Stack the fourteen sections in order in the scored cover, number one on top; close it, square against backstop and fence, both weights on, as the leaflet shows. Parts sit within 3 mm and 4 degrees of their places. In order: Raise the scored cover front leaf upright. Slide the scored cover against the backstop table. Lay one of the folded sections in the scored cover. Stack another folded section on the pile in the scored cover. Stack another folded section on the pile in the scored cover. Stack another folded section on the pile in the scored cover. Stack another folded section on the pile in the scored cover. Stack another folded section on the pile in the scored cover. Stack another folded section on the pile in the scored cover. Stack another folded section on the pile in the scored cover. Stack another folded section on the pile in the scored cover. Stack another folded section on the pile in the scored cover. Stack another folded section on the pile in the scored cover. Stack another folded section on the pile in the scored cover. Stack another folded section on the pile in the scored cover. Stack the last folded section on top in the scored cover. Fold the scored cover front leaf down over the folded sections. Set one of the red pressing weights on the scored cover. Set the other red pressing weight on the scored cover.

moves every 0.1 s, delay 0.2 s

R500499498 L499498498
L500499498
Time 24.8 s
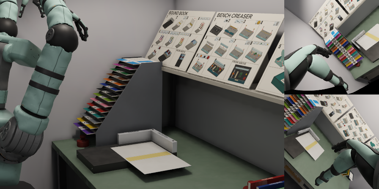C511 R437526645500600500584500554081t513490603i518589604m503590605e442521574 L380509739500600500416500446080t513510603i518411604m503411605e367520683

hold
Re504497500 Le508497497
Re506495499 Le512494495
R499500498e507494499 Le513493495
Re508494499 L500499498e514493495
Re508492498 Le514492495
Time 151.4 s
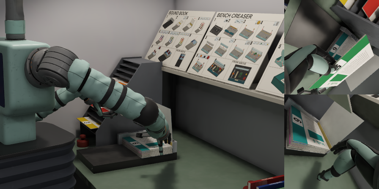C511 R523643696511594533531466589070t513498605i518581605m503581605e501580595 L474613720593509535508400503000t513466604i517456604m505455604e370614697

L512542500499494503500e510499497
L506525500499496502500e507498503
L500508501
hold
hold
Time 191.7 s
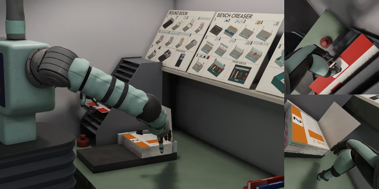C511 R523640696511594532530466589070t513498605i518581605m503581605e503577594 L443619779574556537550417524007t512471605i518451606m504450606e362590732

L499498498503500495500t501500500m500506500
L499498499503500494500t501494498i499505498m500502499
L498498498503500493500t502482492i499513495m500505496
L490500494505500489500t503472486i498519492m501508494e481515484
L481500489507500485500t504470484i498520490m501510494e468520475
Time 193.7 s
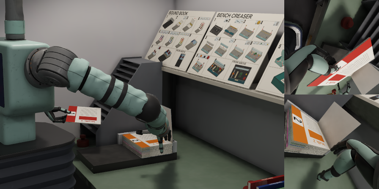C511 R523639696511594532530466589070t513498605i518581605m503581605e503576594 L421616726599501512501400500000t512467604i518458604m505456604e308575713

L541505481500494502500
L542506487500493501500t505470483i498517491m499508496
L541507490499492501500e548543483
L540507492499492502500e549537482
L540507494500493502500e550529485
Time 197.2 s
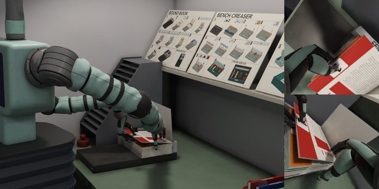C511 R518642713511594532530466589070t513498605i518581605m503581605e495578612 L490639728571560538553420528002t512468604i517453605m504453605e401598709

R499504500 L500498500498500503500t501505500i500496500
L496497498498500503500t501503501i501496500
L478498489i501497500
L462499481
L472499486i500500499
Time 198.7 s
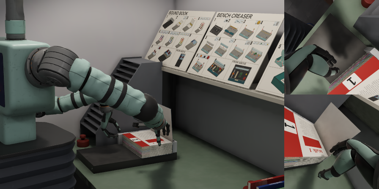C511 R524632701515594531540466585059t513503605i518574605m503575605e503576597 L469633721564570532562428531013t513474605i518448605m504448605e388603711

R526463515t500503500i500498500m500498500 L484498504492473501500t500513500i500487500m500487500
R520465522t500499500i500502500m500499500 L481498505491465501500
R504473529 L479498505492462502500
R486484531e490490532 L478498505494461502500e495503497
R473495517e493502515 L479497505497459502500e495504496
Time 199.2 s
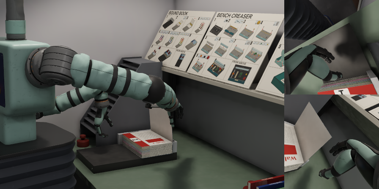C511 R535614710515594531542466584055t513505605i518573605m503573605e506561606 L459632724540577550536437569042t513488605i518433605m503433605e385605710

R465502500 L480498505498458502500e492499506
R464508487 L481499506500459501500e489496513
R464513482 L482498507502459500500e490498507
R466519482 L483499508503459498500e492502500
R468525484 L484500510504459497500e492504496
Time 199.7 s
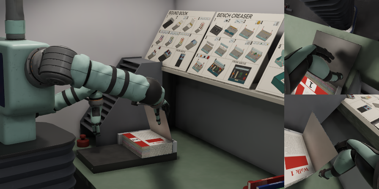C511 R519616711516594531542466584056t513505605i518574605m503573605e504565606 L448632727497579561482439578043t513488605i518432605m503433605e381605711

R472531486 L484501511504459496500e493505495
R477535489 L485500512505459495500e493505494
R484536492m500501500 L486501514506460495500e494505493
R490533495 L487501515507461493500e494505493
R495529497 L487502516507461491500
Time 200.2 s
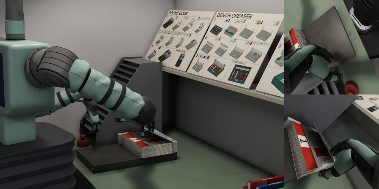C511 R504634704516594531542465584056t513505605i518574605m503573605e498583599 L437632734455577546427439530043t513488605i518432605m503433605e375608709

R499522498i499499501 L488502518507461490500
R502511499 L488502519508461489500
R503502501i499500500 L487503519508462487500
Ri500500499 L487504519508463485500
Rm500500501 L487505520508464484500
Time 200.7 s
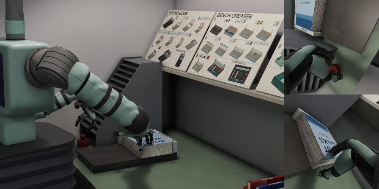C511 R503644703516594531542465584056t513505605i517573606m503574605e494588600 L430635744447583517419456460043t513488605i518432605m503433605e370611704

Ri501501500 L488505521507464482500
L488506522507464481500
R500500499 L487508522506465480500e488503491
L488508522506465479500e489503491
L488509521505466478500
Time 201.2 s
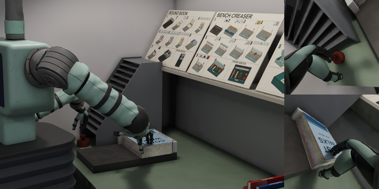C511 R503644703516594531542465584056t513505605i518574605m503574605e494588600 L424639756474597498457487411043t513489605i518432605m503433605e364614699

L489510520505467478500
L491509517504472482500
L493507512503479486500
L496503505502488492500
L499500500
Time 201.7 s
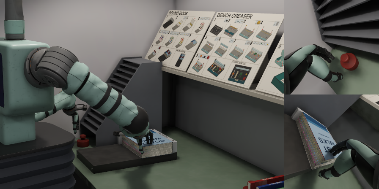C511 R503644703516594531542465584057t513505605i518574605m503574605e494588600 L420645766511599501511499401043t513489605i518432605m503433605e363616693

hold
hold
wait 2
Rm500500499 L501498499
hold
L500498498
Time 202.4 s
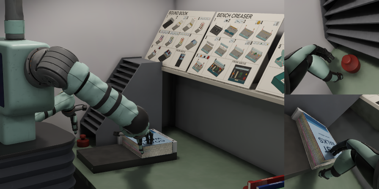C511 R503644703516594531542465584057t513505605i518574605m503574605e494588600 L420645767513599502514500401043t513489605i518432605m503433605e363616692

Rm500500501 L500498498
L500498499
hold
L505502503
L513509509
L516513510t500496500i500501500e509495514
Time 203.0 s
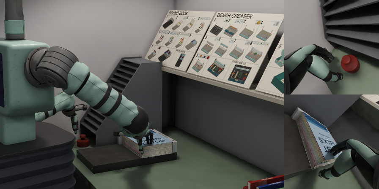C511 R503644703516594531542465584057t513505605i518574605m504574605e494588600 L420645766513599502514500401043t513489605i518432605m503433605e364616693

Rm500499501 L513514507t500492499i500504500m500502500
L509514504500500499500t500497500i500501500m500501500
L506513502t500494499i500504500m500503500
L504509500t500499500
L501504500t500496500i500505500m500505500
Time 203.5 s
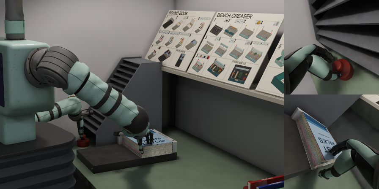C511 R503644703516594531542465584056t513505605i518574605m504573605e494588600 L427653771513599502514500401036t513484605i518435605m503434605e368614698

Lt500497500i500505500m500505500
Lt500496500i500505500m500505500
L500498499t500496500i500505500m500505500
Rm500500499 Lt500501500i500505500m500505500
Lm500505500
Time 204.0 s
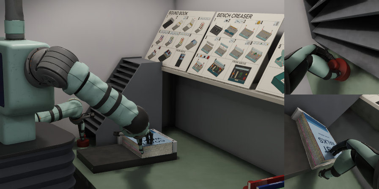C511 R503644703516594531542465584057t513505605i518574605m504574606e494588600 L428655771514599502514500401025t513479605i518442605m503441605e368614698

Li500500499m500505500
Lm500505500
Rm500500501 Lm500505500
Lt500498500m500501500
Lt501491498i500505499m500502498
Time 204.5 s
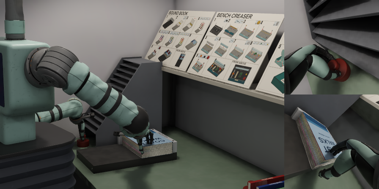C511 R503644703516594531542465584057t513505605i518574605m504574605e494588600 L428655771514599502514500401023t513481605i518443605m503447606e368614698

Lt501485496i499509498m500504497
Lt501482495i499511497m500506497
L499495499
L497491499i500510497
L494485497
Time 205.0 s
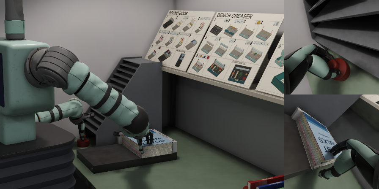C511 R503644703516594531542465584057t513505605i518574605m504574605e494588600 L428655771514599501514500401018t513477604i518444605m503448604e368614698

L488480493
Rm500500501 L488472491
L493459492500501500500e501502496
Rm500500501 L499452489500502500500e503500502
Rm500500501 L505456484500504501500e503499504
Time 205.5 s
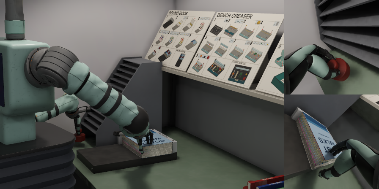C511 R503644703516594531542465584057t513505605i518574605m503574605e494588600 L423643768514599502513500401018t512477604i518445605m503448604e366615694

L513465477500507501500e502498504
L520473470500510500500e502499502
L525479464500512500500e506501497
Rm500501500 L529484461500513500500e506500499
L531486461499514500500e508499501
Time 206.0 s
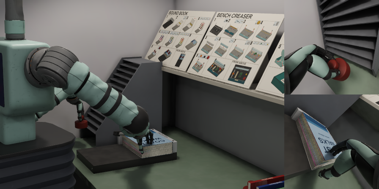C511 R503644703516594531542465584056t513505605i518574605m503573606e494588600 L429627757514599501501501400018t512477604i518445605m503448604e366615695

Rm500501500 L530485464499516500500e511499501
L530485469499518500500e511498506
L530484473500520500500e511496510
L529483478500522500500
L529483482499523500500
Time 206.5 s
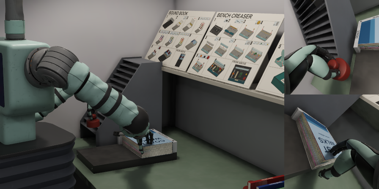C511 R503644703516594531542465584057t513505605i518574605m503574605e494588600 L447620736513599496467500406018t512477604i518445605m503448604e372614697

L529485486499522499500
L530489490500520499500
L530494496500517499500
L531499503500513499500
L532504508500510500500
